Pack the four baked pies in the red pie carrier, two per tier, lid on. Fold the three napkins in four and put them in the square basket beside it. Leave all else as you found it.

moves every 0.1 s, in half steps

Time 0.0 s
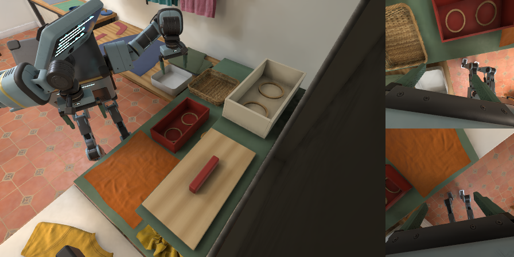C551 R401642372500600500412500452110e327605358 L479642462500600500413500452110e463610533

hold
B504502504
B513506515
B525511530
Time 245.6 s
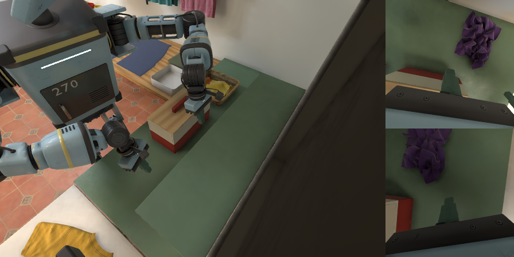C551 R462669334535593489470500405000e376601305 L512648378516598488441500419000e503587462

hold
hold
R500500500
R503502500
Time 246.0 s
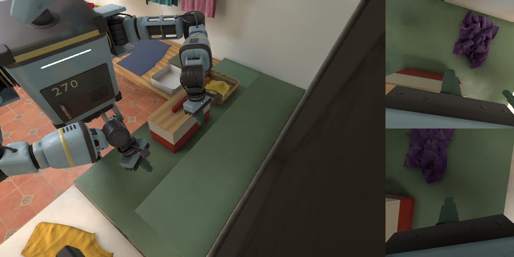C551 R462669335536593489471500404000e376601305 L512648377516598487440500420000e503587461

R515510505500506500500
R529520511499512499500
R547534519497518497500
R561542523497524497500
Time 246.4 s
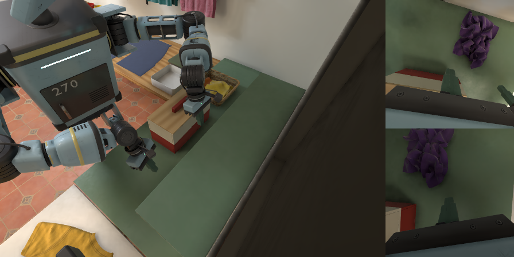C551 R468674337536592486463500407000e383604310 L512648377516598487440500420000e503587461

R567546526497526497500
R567546526499526496500
R564548525499526496500
R558548522497526497500
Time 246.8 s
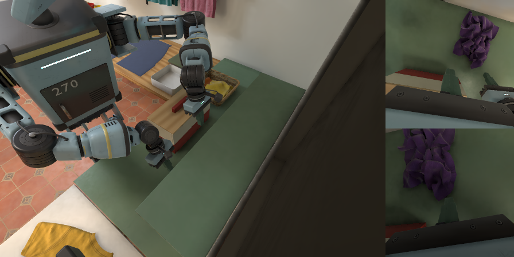C551 R483684342534591478446500416000e396612325 L512648377516598487440500420000e503587461

R543544517499516499500
R529538511
R521536505
R515536505
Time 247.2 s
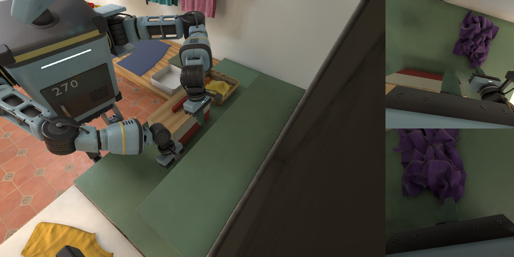C551 R490693345533591475440500420000e402618339 L512648377516598487440500420000e503587461

R510530505
R506520503
R503516500
R500514497
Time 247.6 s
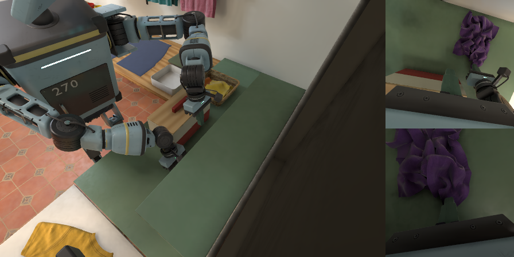C551 R492698345533591475440500420000e403621343 L512648377516598487440500420000e503587461

R500512500
R500510500
hold
hold
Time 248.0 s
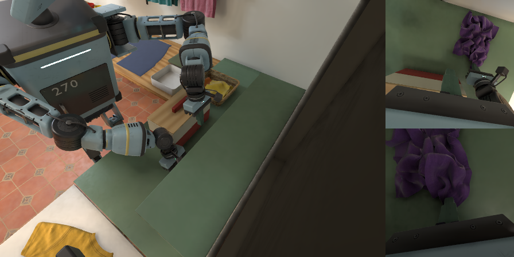C551 R492699345534591474440500420000e403622344 L512648377516598487440500420000e503587461

L501500499
hold
R499506501 L501500499
R496506501 L503506497500494500500
R491506502500500500500 L507512496500486500500
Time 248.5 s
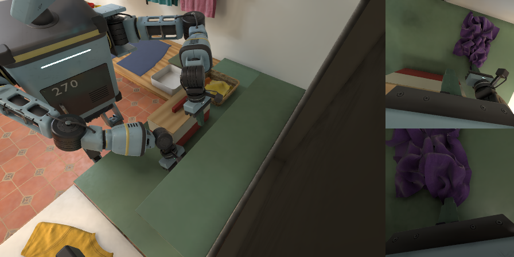C551 R492699345534591474440500420000e403622344 L512649377517598488443500418000e503587461

R483506502500496500500 L513520493500480497500
R476506500501490501500 L516526494500474497500
R469506499501482501500 L516528494499470499500
R468504497500478503500 L515528492499470499500
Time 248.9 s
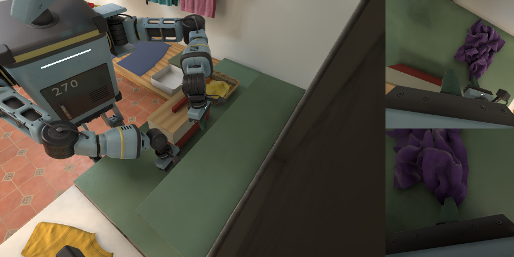C551 R487699346536591478448500414000e400621336 L516654376520598491460500408000e503589457

R466504496500478503500 L515530492500472497500
R466504496503476503500 L513530493500472497500e498506477
R466504493503476503500 L510536493499474499500
R466504490500478503500 L509542492499478499500
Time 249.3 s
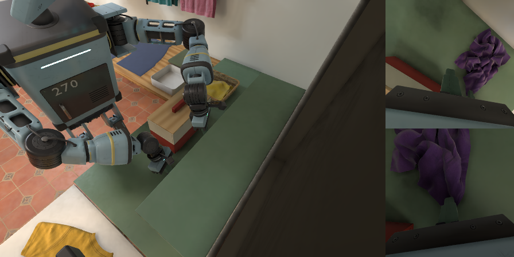C551 R480700345538591485464500407000e394620326 L518662374523597495479500402000e503591453

R468504489501480504500 L506550492500484497500
R467504484501480504500 L503552492500486497500
R467504482500480506500 L502556493499486499500
R465504480500482506500 L500556494499486499500
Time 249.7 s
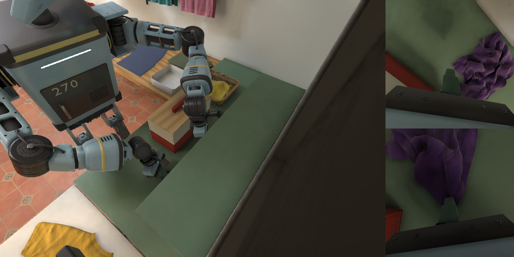C551 R473700342537592491478499402000e389618319 L519674372525597498491500400000e502597448

R465504480501482504500 L500556494500486497500
R467504482501480504500 L499554493500488497500
R467504482501480504500 L500554492500488497500
R467504482500482506500 L499554493499486499500
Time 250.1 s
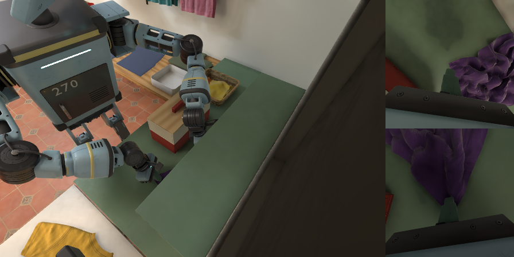C551 R466700338536593497492500400000e383616313 L519686371527596501501500400000e500604443

R474504483500486506500 L500544494500490500500
R481504488500490503500 L500532497500494500500
R488504492501494501500 L500516497499496499500
hold
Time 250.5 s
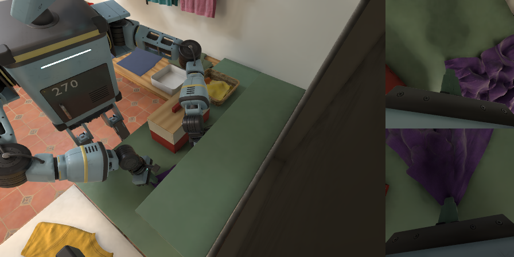C551 R463700336535594500498500400000e380615310 L519691370527596501506500400000e499608440

hold
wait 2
R499504499499500501500
L503502500
L508506500
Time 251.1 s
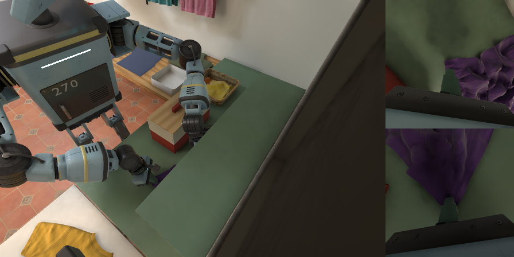C551 R463700336534594499499500400000e380615310 L519691370527596501505500400000e499608440

L515512502
L523516501
L525520501
L520520501
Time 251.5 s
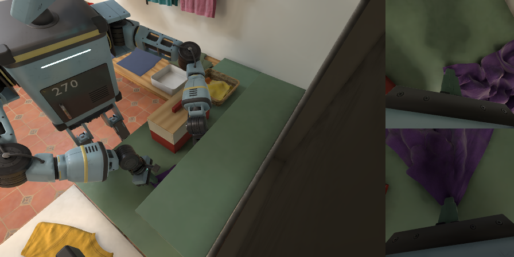C551 R463700336534594499499500400000e380615310 L523695371527596501505500400000e498610440

L514518501
L510516499
L506514500
L503514500
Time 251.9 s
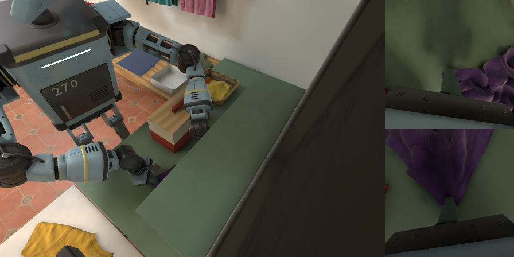C551 R463700336534594499499500400000e380615310 L525698371527596501505500400000e498612438

L503514500
L503510500
L501506499
hold
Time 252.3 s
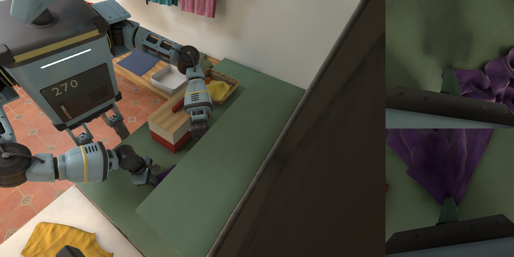C551 R463700336534594499499500400000e380615310 L526700371527596501505500400000e497613438

hold
R493504493 L495506494
R486504485 L489506485501498501500
R478504476500496500500 L481506477501496501500
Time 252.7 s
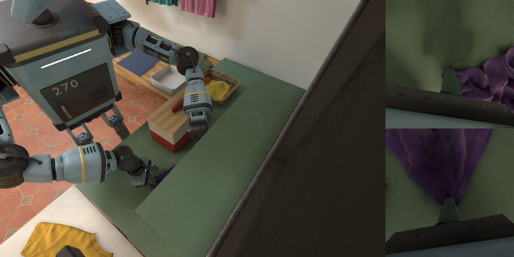C551 R461700335535594500499500400000e378615309 L525700369527596502506500400000e497613436

R472504469 L473506470500496500500
R467504467500496503500 L469506469500494500500
R469504469500496503500 L467506470500494500500
R470504470500496503500 L469506472500494500500
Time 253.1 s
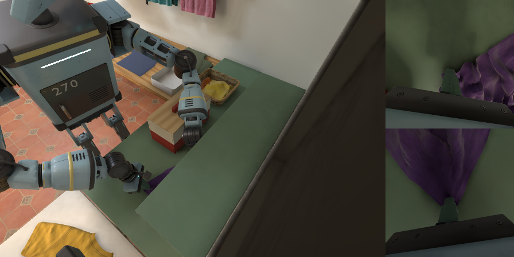C551 R455700328534594501502500400000e372613305 L518700363528596503511500401000e494614431

R469504472499496501500 L469506475500494500500
R467504470499496501500 L467506473501494501500
R467504470500494503500 L467506476501494501500
R469504472501494501500 L467506476499494501500
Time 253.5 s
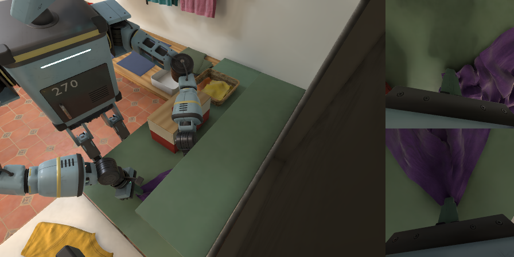C551 R448700323533594502506500400000e366612301 L512700357527596505515500401000e491615425

R467504473501496501500 L467506476499492501500
R467504473500496503500 L466506477500492500500
R467504473500494503500 L464506479501492501500
R466504472500494503500e472488487 L463506477501492501500
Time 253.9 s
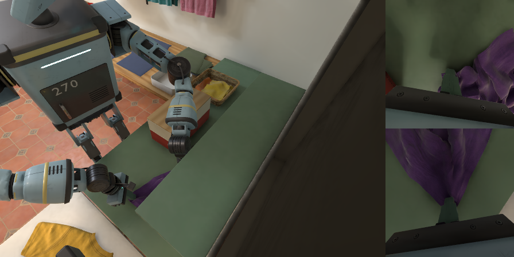C551 R441700317532595504510500401000e359611298 L505700353527596506521500402000e488616421

R463504469499494501500e471486486 L459506476500492500500
R462504470499494501500 L456506478500490500500e483500472
R460504471500494503500 L454506480500490500500
R463504471500496503500 L454506482500490503500
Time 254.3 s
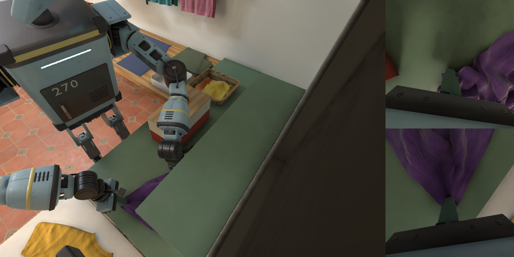C551 R434700311531595504514500401000e353608295 L496700348527596508528500404000e485616415

R464504476500496503500 L455506487500490503500
R465504483498494504500 L456506494500490500500
R468504489498494504500 L459506500500490500500
R472504496500494503500 L464506508501492501500
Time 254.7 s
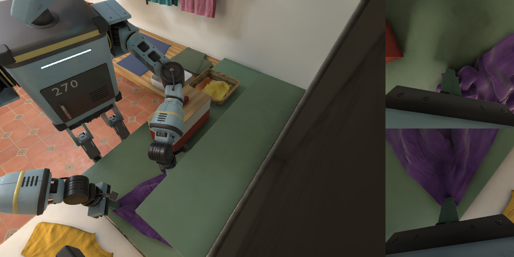C551 R427700308530595505518499402000e347607293 L487700347526596509535500406000e482616412

R476504503500494503500 L467506514501492501500
R476504509500494503500 L469506520501492501500
R474504513501494504500 L468506524501492501500
R471504516500494506500 L465506527500492503500
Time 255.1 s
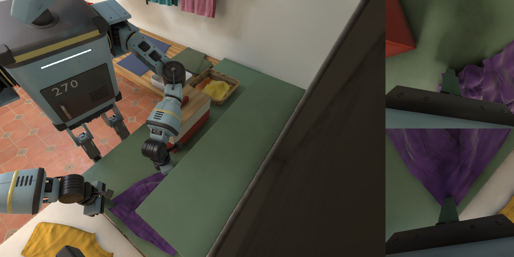C551 R422700310528596506523500403000e343606293 L481700351525596511540500408000e484616414

R470504517498494504500 L463506528500492503500
R470504517500494503500 L463504528501492501500
R471504519500494503500 L463504528501494501500
R471504519 L463504528500496503500
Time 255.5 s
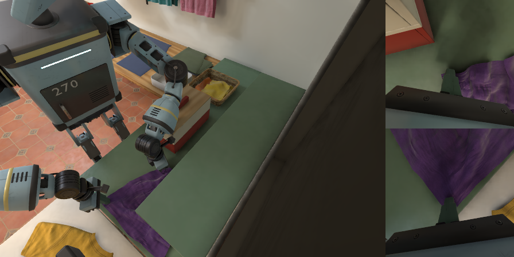C551 R416700314526596507527500404000e340606292 L473700357523597512545500410000e486616417

R472504517500496503500 L465504527500496503500
R474504519500496503500 L465504527
R475504517 L466504525
R475504517500498503500 L468504527500498500500
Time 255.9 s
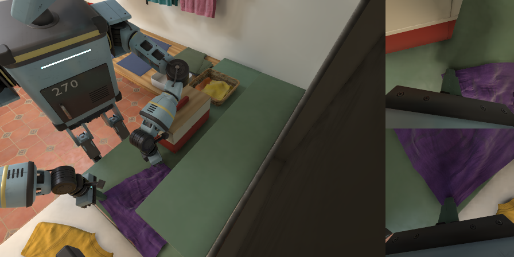C551 R411700318525597507529500404000e336606292 L466700362522597511546500411000e487617419

R475504517 L468504527
R474504519501498501500 L465504527
R475504517501498501500 L465504527500498503500
R475504517500498503500 L468504527
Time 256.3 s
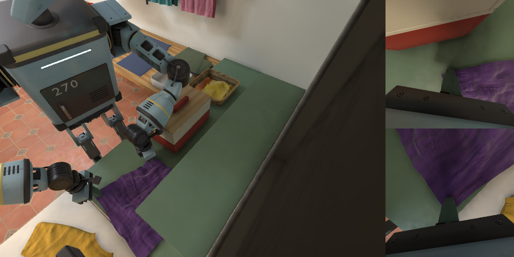C551 R407700321524597507530500405000e333606292 L460700367522597511547499412000e488618421

R477504516499498501500 L469504528
R478504515 L468504527
R477504516e492498500 L465504527
R477504516e492498500 L465504527
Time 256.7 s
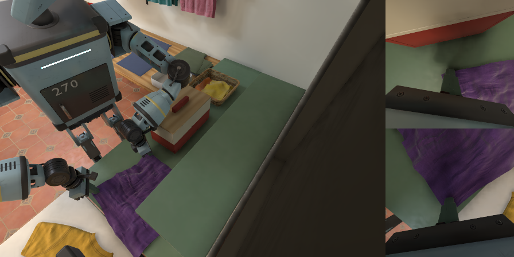C551 R402700325524597507531499405000e331606291 L452700373521597511547499412000e488619422

R479504516 L468504527
R481504515 L468504527
R480504513 L466504528
R480504513 L466504528
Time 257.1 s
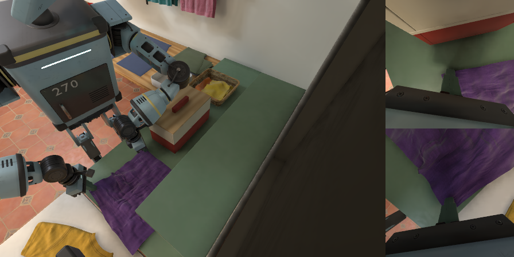C551 R398700328524597507531499405000e328606292 L445700379521597511547499412000e488621422

R481504512 L468504527
R485504511 L474504521
R488504508 L479504516
hold
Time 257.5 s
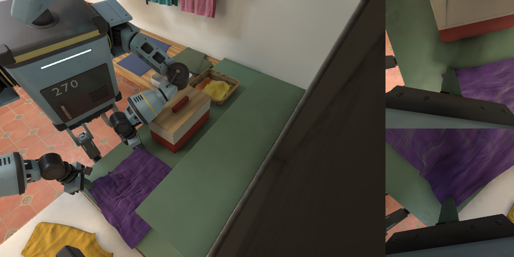C551 R395700330524597507531499405000e326607292 L440700382521597511547499412000e487622422

L496504504
hold
hold
R494504503 L497504508
R491504505 L494504514
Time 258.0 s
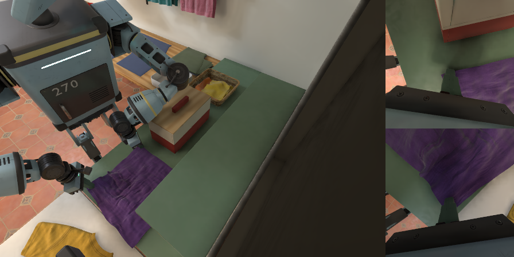C551 R395700330524597507531499405000e326607292 L440700383521597511547500412000e487623422

R487504509 L491504519
R487504512 L489504524
R485504514 L489504526
R485504514 L490504525
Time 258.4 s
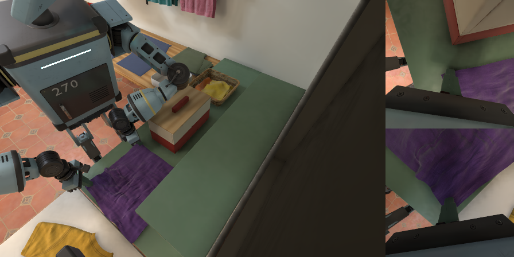C551 R392700333524597507531499405000e324608292 L438700388521597511547499412000e487623423

R487504512 L489504526
R485504511 L490504528
R487504512 L492504527
R487504512 L492504527
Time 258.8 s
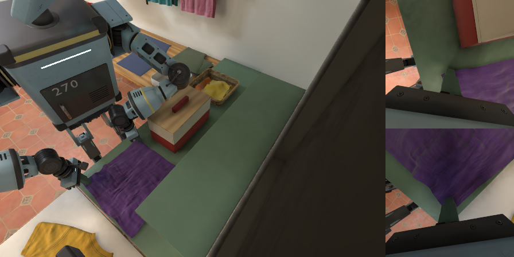C551 R390700335524597507531499405000e322608292 L436700392521597511547500412000e488624425

R488504514 L493504528
R488504514 L493504528
R489504515 L495504527
R490504512 L495504527
